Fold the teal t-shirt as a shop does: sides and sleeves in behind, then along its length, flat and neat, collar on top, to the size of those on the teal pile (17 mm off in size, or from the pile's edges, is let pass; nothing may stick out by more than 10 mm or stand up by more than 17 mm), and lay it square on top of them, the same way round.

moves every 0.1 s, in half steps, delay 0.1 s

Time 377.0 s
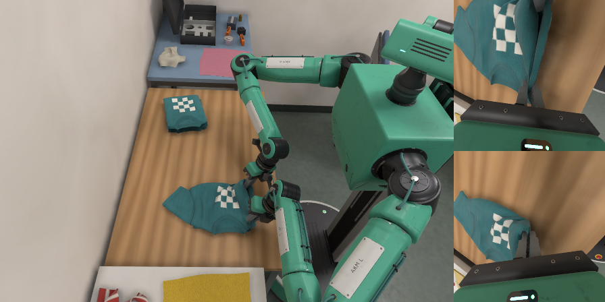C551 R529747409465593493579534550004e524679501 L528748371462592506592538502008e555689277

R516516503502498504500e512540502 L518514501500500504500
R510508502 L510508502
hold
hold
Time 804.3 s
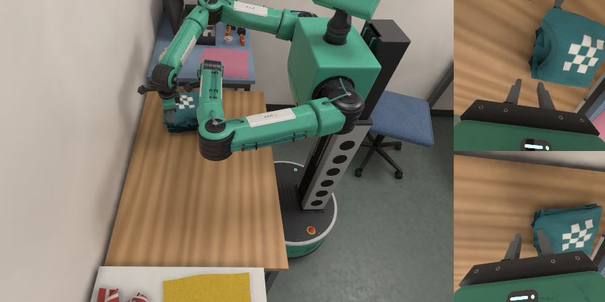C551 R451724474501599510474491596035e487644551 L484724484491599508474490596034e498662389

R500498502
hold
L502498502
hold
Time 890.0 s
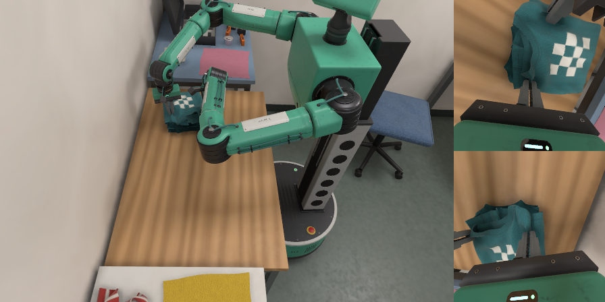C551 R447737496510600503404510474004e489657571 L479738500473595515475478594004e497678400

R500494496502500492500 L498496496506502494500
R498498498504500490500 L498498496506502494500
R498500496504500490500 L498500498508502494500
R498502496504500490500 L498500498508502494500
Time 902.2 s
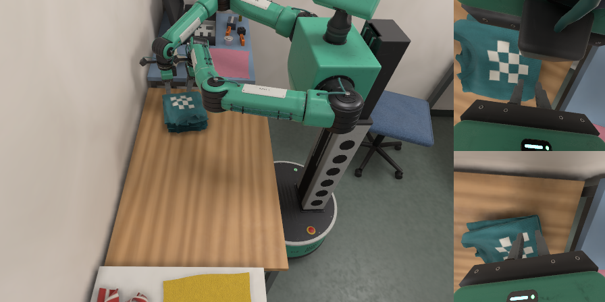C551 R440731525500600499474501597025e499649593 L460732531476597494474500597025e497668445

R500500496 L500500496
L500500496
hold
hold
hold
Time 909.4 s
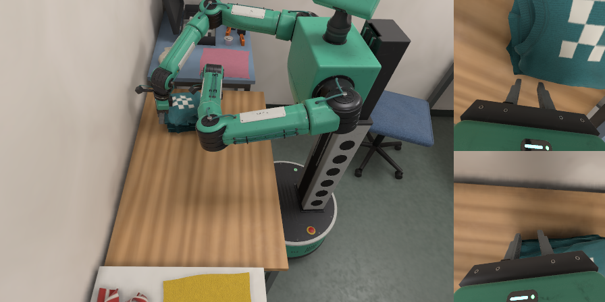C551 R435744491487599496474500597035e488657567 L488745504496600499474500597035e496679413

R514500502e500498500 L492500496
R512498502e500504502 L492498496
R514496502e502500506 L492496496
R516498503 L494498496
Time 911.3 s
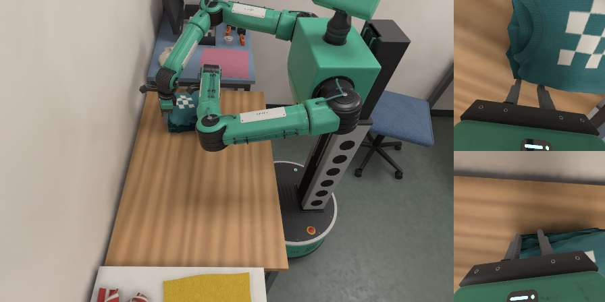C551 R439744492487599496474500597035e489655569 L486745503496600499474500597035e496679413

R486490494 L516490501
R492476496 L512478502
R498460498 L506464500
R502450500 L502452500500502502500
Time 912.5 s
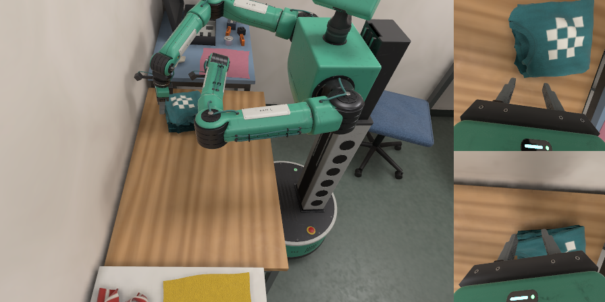C551 R437729493488599497474500597052e490648571 L484726496480598502501498600059e495666403

R512488510500500498505 L481486459501530518505
R510490510 L483490465503530518500
R510492510500500498503 L485494471505530518503
R510492510 L487498476509528518500e520500441
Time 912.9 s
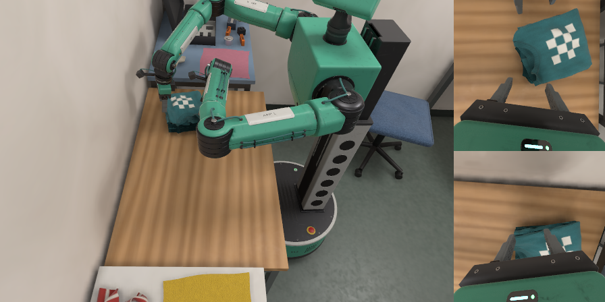C551 R440727495489599497474500597062e491647574 L479723488468594509524499597072e498663392

R510492508502500498503 L487500478511528516503e522502441
R510494508 L487502480513530516500
R510496510500500498503 L487504480513530516503
R508490510500500498500 L487502480513530516500
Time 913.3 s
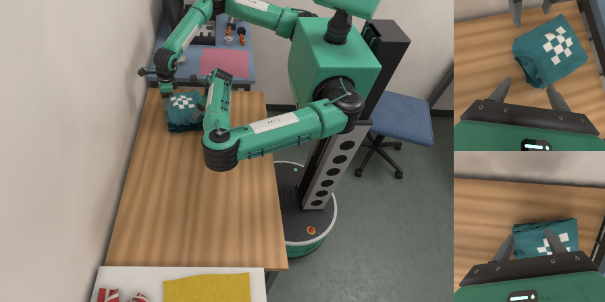C551 R442726497491600498474500597068e492646576 L476724483460589523544497590078e502664380

R508494510500500498503 L491504482513528516503
R508494508 L491506484513528518500
R508496508500500498503 L490506486513530518504
R508496508 L490506486513530516500
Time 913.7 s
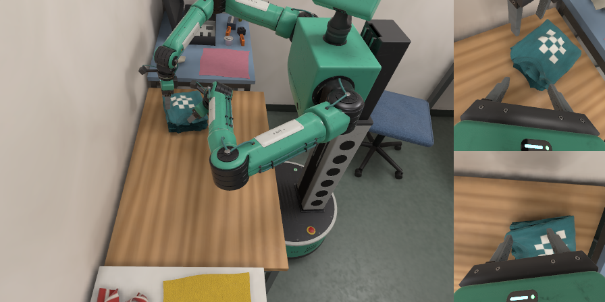C551 R443725499492600497474500597074e492645578 L473725479456581539562496578084e509667368

R506496506502500498503 L490506486513528516503e531504459
R504496504 L492506488513528516500
R504496502 L494506490513530516503
L494510490516530513500
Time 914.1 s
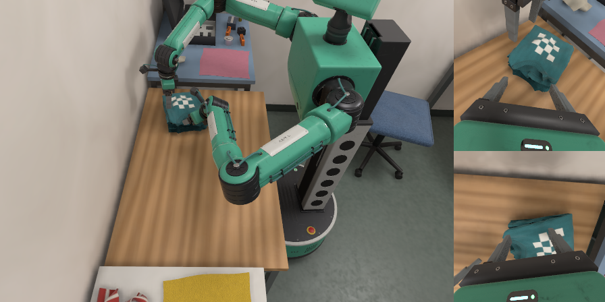C551 R444724500493600498474500597080e493645579 L471726476457572554578499563091e515668359

R502498502 L492508492520528509500
L494510494520528507500
L494510496520528509505e492448504
Re498502494 L496510498518524507500e467398535
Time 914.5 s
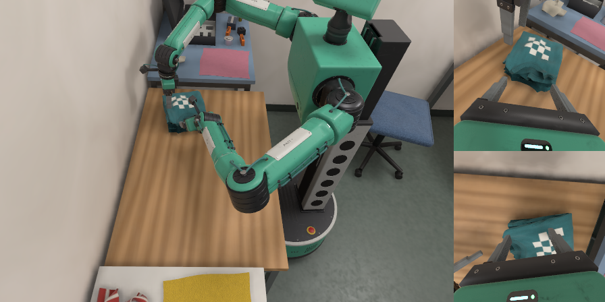C551 R444724500493600498474500597080e493645579 L469729474466561571589498545094e519667353

L496510500516518507500e445350578
L488506492510512508500e444346604
L494504492508512506500e461400583
L498504494506510504500e480460547
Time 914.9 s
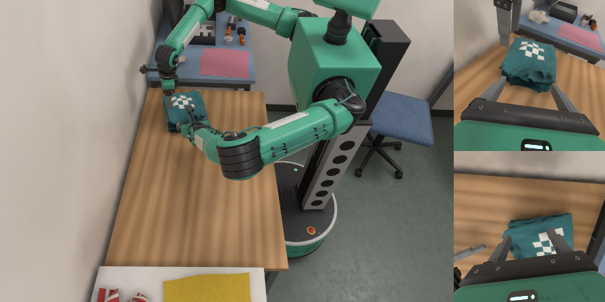C551 R444725500493600498474500597080e493644579 L467731474474550582595500531099e511642365

L504504496
L506502498502502500500
hold
hold
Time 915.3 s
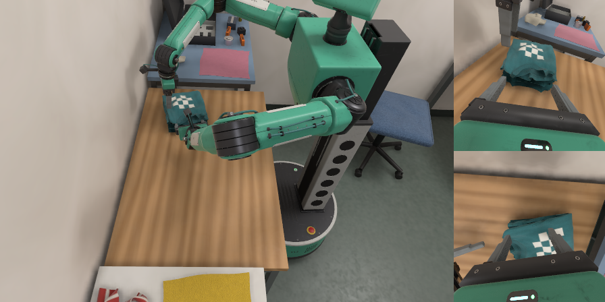C551 R444724500493600498474500597080e493644579 L467731473477547585596500526099e509638370

hold
hold
R502498502 L504498504
hold
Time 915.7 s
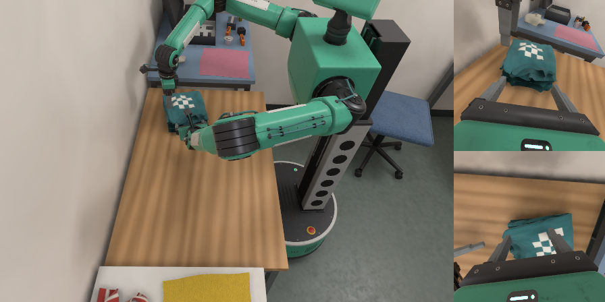C551 R444724500493600498474500597080e493644579 L467732473477547585596500526099e509638370

hold
L502498502
hold
R502498502500500500488 L502498502498500500490
R509498518500500498500 L508494512490500496500e495486516
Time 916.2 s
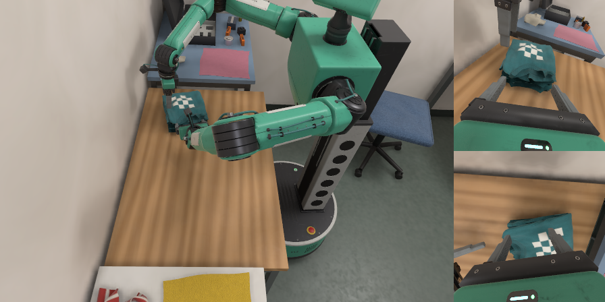C551 R444724500493600498474500597080e493644579 L467731474477547585596500526099e509638370

R517500535500500496480 L517490523478502495487e493470526
R524500549502500494500 L521488529470502493500e488450548
R528502551502500492488 L519490529468500493489e485428575
R528504549502500492500 L519494527470498491500e484412605
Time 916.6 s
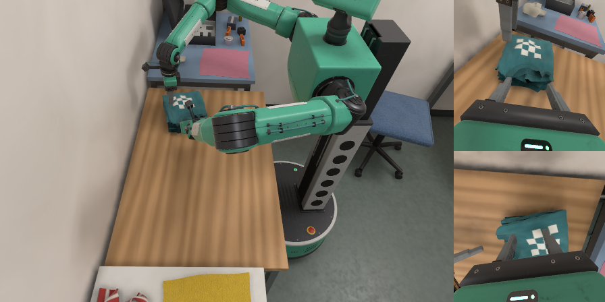C551 R446725506496600499474500597056e495644584 L469730477479558579597500525076e509633374

R528506547502500494500 L517498525470498491500e488404626
R519502533502500496500 L513498516478500495500e495432594
Le497478538
L504500498
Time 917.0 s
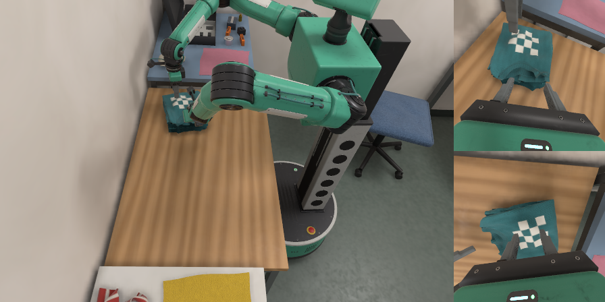C551 R451726515500600500474500597044e498644591 L472729483482574565597500526065e507617393

Le498510494
hold
hold
Le498506496
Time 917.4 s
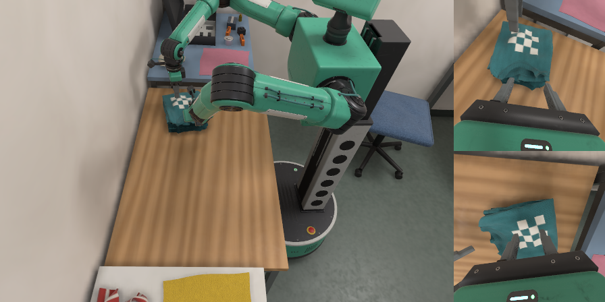C551 R451726515501600500474500597044e498645591 L472729483483574565597500526065e507618391

hold
R502500500500500500489 L502498498500500500488
R510502514500500498500 L506498508490500498500e498474544
R521504531502500496500 L511500516478500495500e501444596
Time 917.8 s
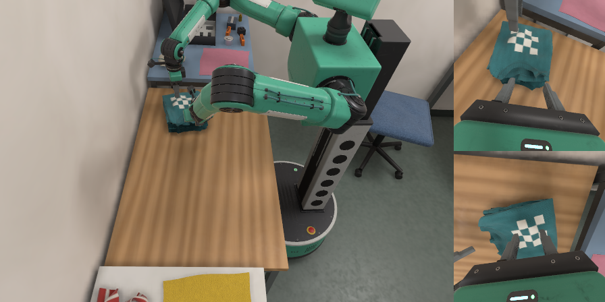C551 R451726515500600500474500597038e499645592 L472729483483574565597500526053e507619391

R519502531 L511500516480500495500
R511500518500500498500
hold
Le498508494
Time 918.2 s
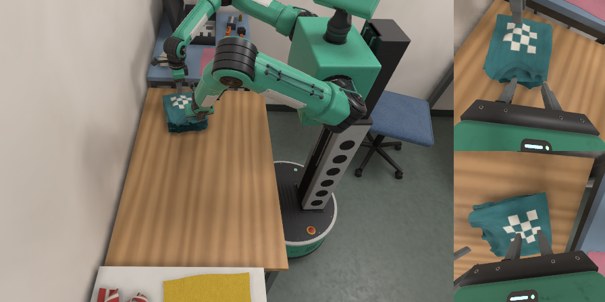C551 R454727521503600500474500597033e501645595 L474729486485581556597500526053e507610404

hold
R506500506500500500492 L506498506496500500491e498500510
R517504523500500498500 L510500514484500497500e502482550
R527508537502500498493 L511504518474500493488e505474580
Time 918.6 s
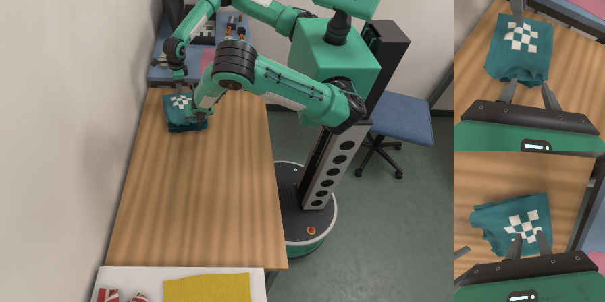C551 R454727520503600501474500597025e501645596 L474729486485582556597500526049e507610404

R534514545502500496500 L509510520470498493500e505478592
R536518543500500496494 L507514520470498493493e505486592
R537520539500500496500 L505516518470498493500e505496590
R535520533 L505514516472500493500e505504576
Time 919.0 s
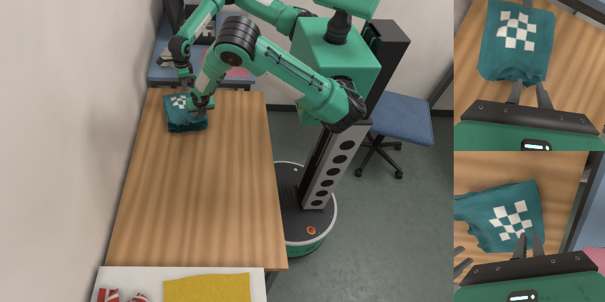C551 R459729528505600501474500597012e505646603 L476731490489590541597500526030e509605423

R521516519 L504512510482500497500e500510546
R508514506502500500500 L502512502e493514518
R502514496 L502514498498500498500e488518504
R502518496 L502518500498500498500e488522504
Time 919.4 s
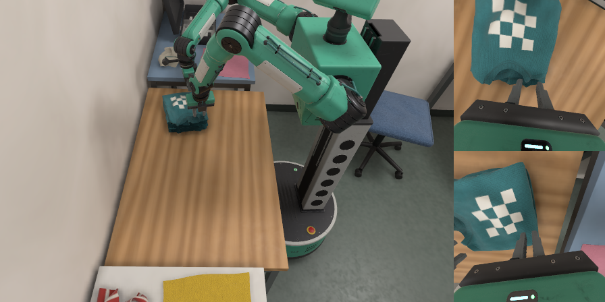C551 R465734534506600501474500597012e508648607 L476735493492596526597501526030e510605433

R502522500 L502520502e488524506
R502522500 L502518502496500500500e486524502
R502520498 L502516500
R502518498 L502516498
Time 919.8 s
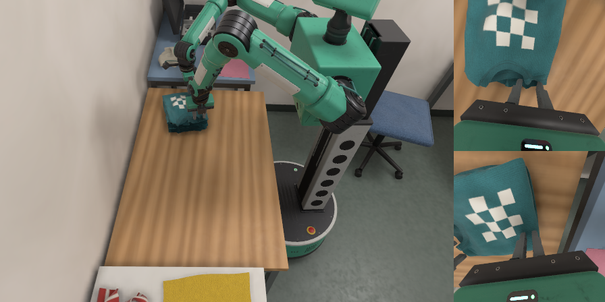C551 R465738534507600502474500597012e507650606 L476739493494597523597500526030e508609435

R502516498 L502514498
R502510498 L502508498
Le492512490
hold
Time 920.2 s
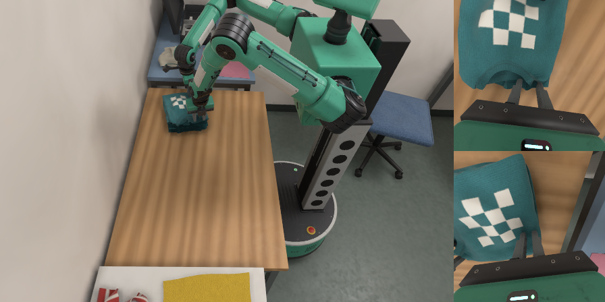C551 R465742533507600502474500597012e507652606 L476742493494597523597500526030e507611436

hold
hold
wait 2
R502498496 L502498496
hold
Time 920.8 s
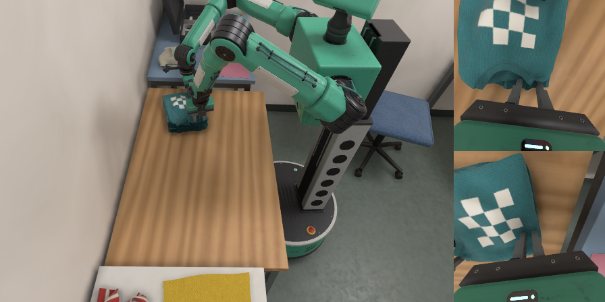C551 R465742533506600502474500597012e507652606 L476742493494597523597500526030e506612435

hold
hold
L502498498
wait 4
L502500500500500500493
L500500502500500500487
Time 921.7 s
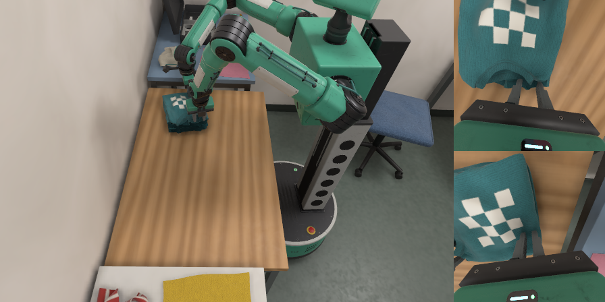C551 R465742533506600502474500597012e507652605 L476742493494597523597500526030e506612435

R502500498 L500500502
hold
L502500500
L502498500502500500493
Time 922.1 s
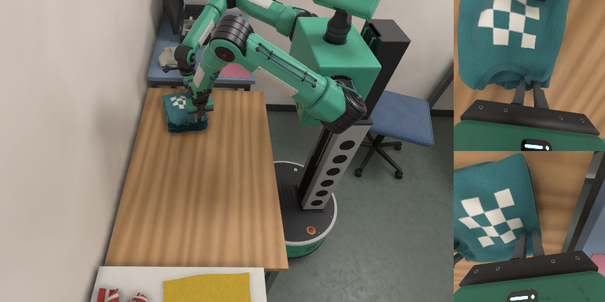C551 R465742533506600502474500597012e507652605 L476742493494597523597500526017e506612435

hold
L502498498
hold
L502498498500500500495
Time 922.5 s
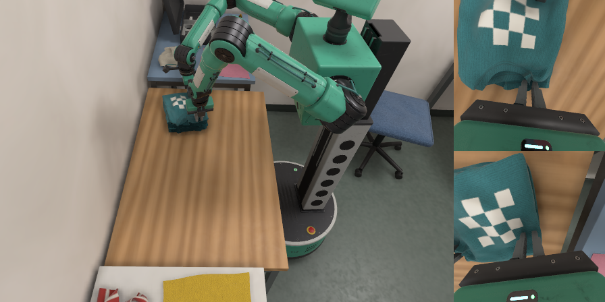C551 R465742533506600502474500597012e506652605 L476742494494597524597500526010e506612434

L502498498500500500495
R502498498 L502498498500500500495
hold
hold
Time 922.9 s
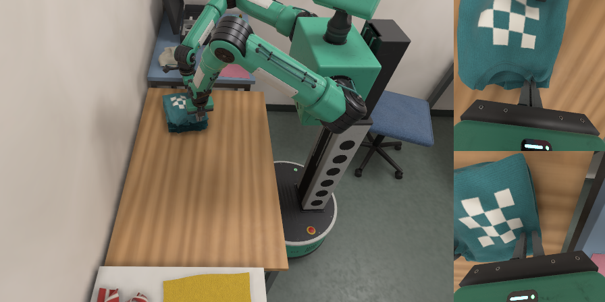C551 R465742533506600502474500597012e506652605 L476742493494597523597500526001e506612434

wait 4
L502496498
L502494498
L504494496
L504494496
L504492496
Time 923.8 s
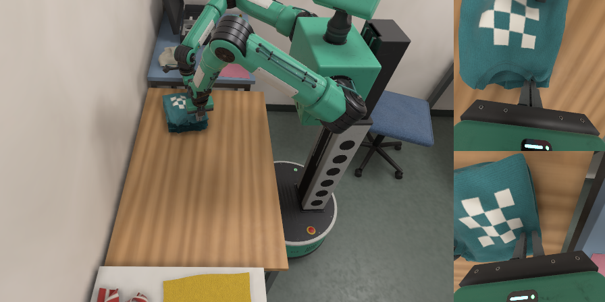C551 R465742533506600502474500597012e506652605 L476742493494597523597500526001e506612434

L504492496
L502494496
L502496496
L502496498
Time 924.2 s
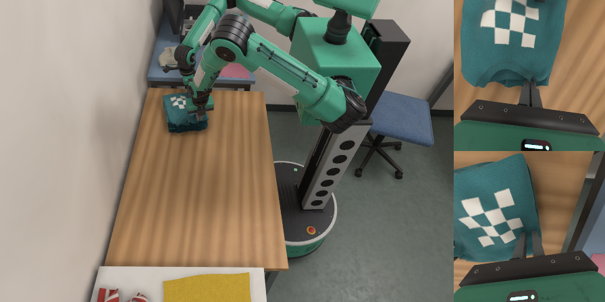C551 R465742533506600502474500597012e506652605 L476741493494597523597500526001e507611433

hold
hold
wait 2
L504500496502500502500
L504500494
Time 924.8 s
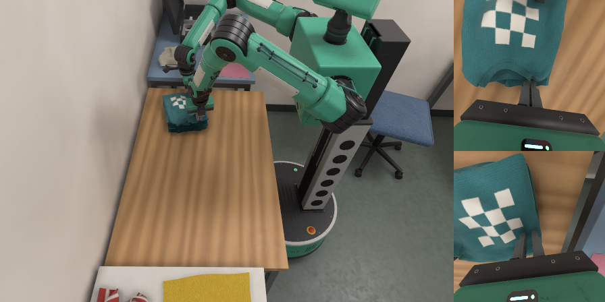C551 R465742533506600502474500597012e506652605 L476740493494597523597500526001e507611433

L504498492504500502500
L504498492
L504498490504500500500
L504498490504500500500
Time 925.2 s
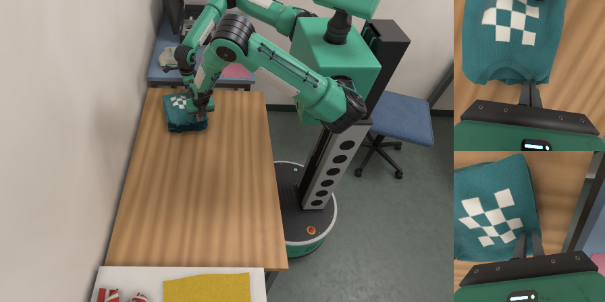C551 R465742533506600502474500597012e506652605 L476741491493596525597500526001e507610432

L504498490504500502500
L506500492504500502500e493510478
L506500494504500500500e491512474
L504500494504500500500e491512478
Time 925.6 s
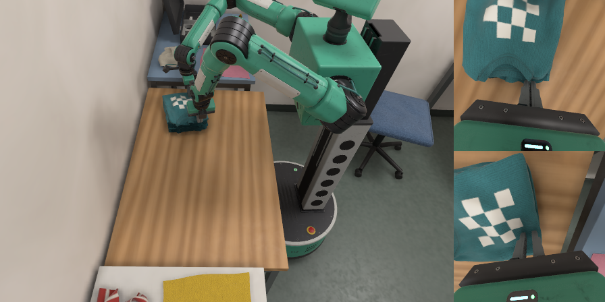C551 R465742533506600502474500597012e507652605 L477741490492596528597500526001e507610429

L502498494
hold
hold
hold
hold
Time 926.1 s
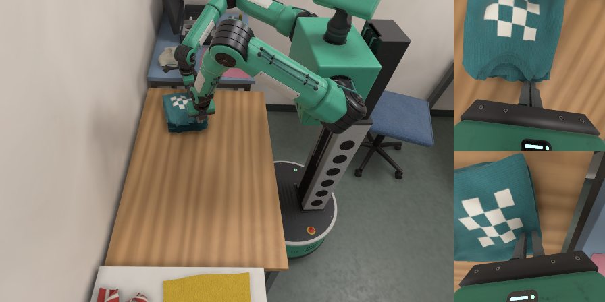C551 R465742533506600502474500597012e507652605 L477741489492595529597500526001e506611427

L502498496502500500500
L504498496
L504498494504500502500
L504500494504500502500
L504500494504500502500e493512476
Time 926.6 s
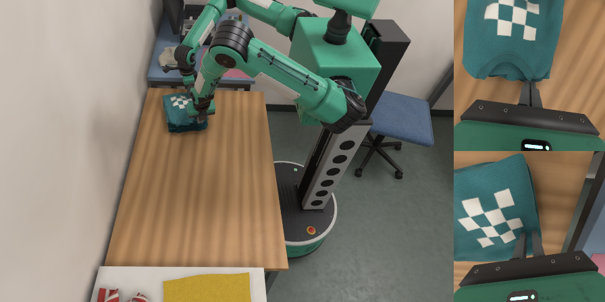C551 R465742533506600502474500597012e507652605 L477741488492595531597500526001e506611426

L504500494504500500500
L504500494506500500500
L504502494506500502500
L504502496506500502500
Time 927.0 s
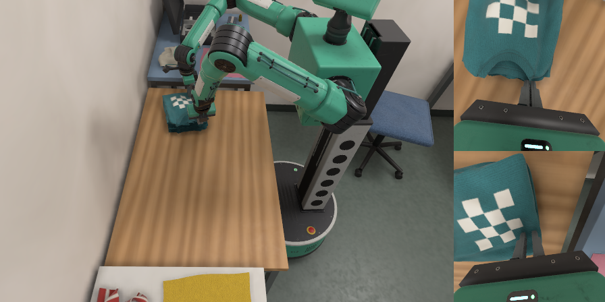C551 R465742533506600502474500597012e507652605 L477741487491594534597500526001e505612422

L504500498504500502500e491514478
L502502496504500502500e491516476
L502502496504500502500
L502504498504500500500
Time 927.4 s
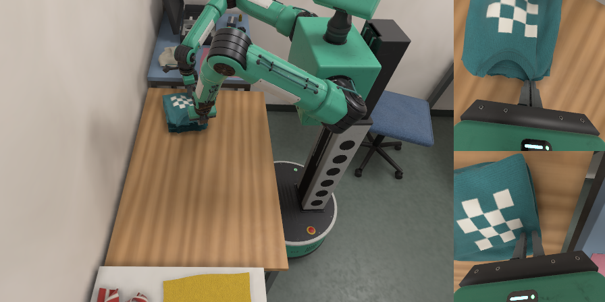C551 R465742533506600502474500597012e507652605 L477742487490592537597500526001e504613420

L502502498504500500500
L502500498
hold
hold
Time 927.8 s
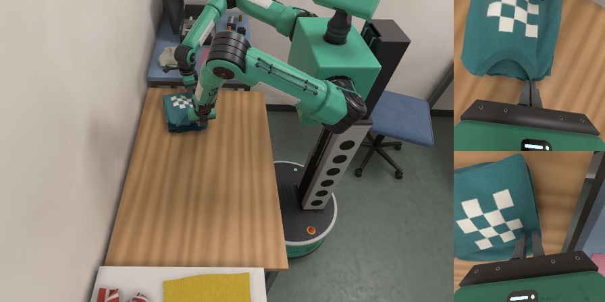C551 R465742533506600502474500597012e507652605 L477742487490591539597500526001e504614418

hold
hold
L502498498500500500515
hold
hold
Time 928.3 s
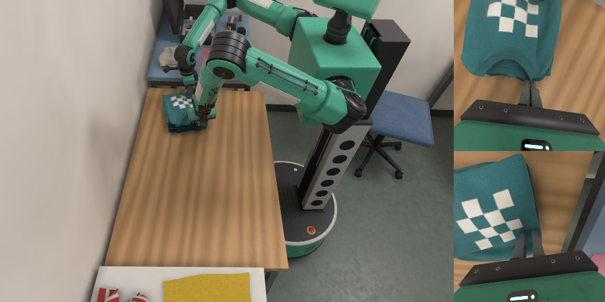C551 R465742533506600502474500597012e507652605 L477742487490591539597500526012e504614418

hold
L504500500500500500506
L504500498
L504498496500500500503
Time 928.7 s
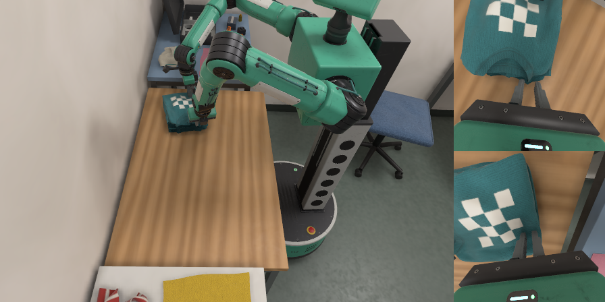C551 R465742533506600502474500597012e507652605 L477743487490591539597500526022e504614418

R502490498 L504494490502500502500
R502480498 L507490484506502502508
R502470498 L507486478512502502500
R502466496500500500504 L505482476518500503512e499518422
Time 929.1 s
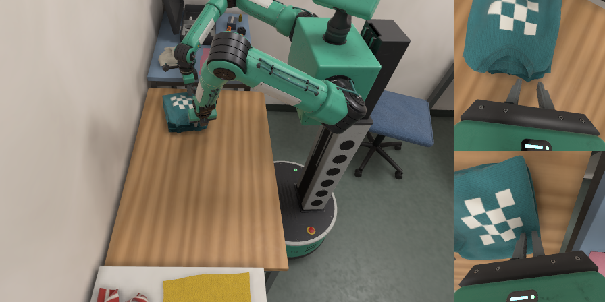C551 R465740533506600502474500597012e507651606 L478741485489590542597500525033e504613416

R500468488 L497480474522498507500e499522416
R495472482 L493478476524500507511
R491478472 L489478480528500507500
R487482464500500500505 L487478482530500507513
